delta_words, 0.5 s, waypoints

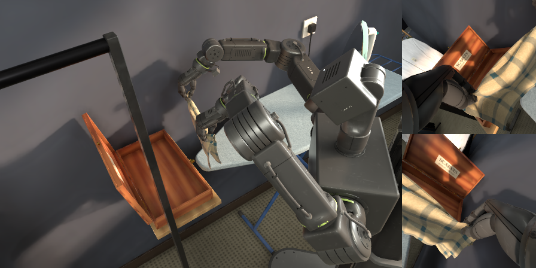R -126 657 950, -13 99 -3, -96 -14 -25, 0, tips 13 31 105, 19 43 106, 3 42 106, -10 38 102, -23 40 92. L -60 655 723, -15 99 -1, 98 15 10, 0, tips 12 -28 104, 17 -40 105, 4 -39 106, -11 -39 102, -23 -40 92. Base. Camera 880, -7 67 74, 99 11 0

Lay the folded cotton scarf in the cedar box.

R right 1 tipaway 0t501517493i498491496m501494497r500501500l500501500 L right 1 tipaway 0t502487495i500507497m500505497r500499500l500499500 B506500588
